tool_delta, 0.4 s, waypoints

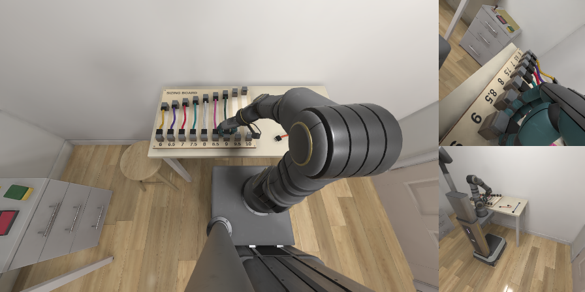R 34 565 310, -1 100 2, -100 -2 9, 20, tips 7 24 103, 19 56 105, 3 58 105. Base. Head 0 66. Camera 1415, 0 91 41, 100 0 0

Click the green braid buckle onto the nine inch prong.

R501500501500501498485t508523491i498481493m501489496 B500500500
